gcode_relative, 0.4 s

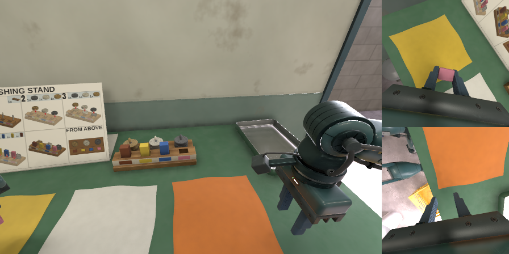R 301 -228 133, 0 -1 -100, 100 0 0, 40. L 376 401 131, 31 39 -87, 77 -63 -1, 32. Base. Head -6 31. Camera 119 -9 467, 85 -9 -52, -10 -99 0

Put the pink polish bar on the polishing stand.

T2 G91 G1 X33.5 Y-76.8 Z-1.1 A0.4 B0.3 C-10.1 S25.7
